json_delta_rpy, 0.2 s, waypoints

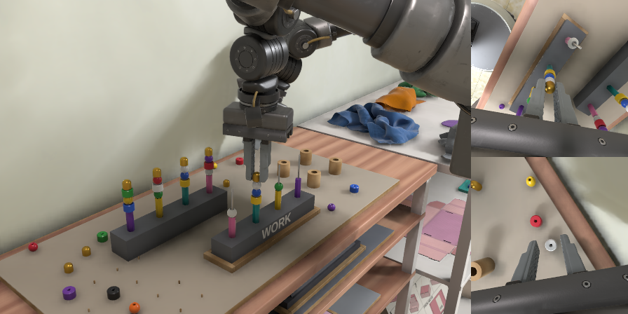R 675 -27 56, 15 40 -91, 94 -35 0, 33. L 420 276 151, 0 0 -100, 94 34 0, 14. Base. Camera -70 906 521, 60 -70 -39, -76 -65 0

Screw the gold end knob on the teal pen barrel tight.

{"right": {"position": {"x": 0.2, "y": 0.1, "z": -0.2}}, "left": {"position": {"x": 0.2, "y": 0.2, "z": -0.2}, "rotation": {"roll": 0.0, "pitch": 0.0, "yaw": -26.9}, "grip": 0.08}}
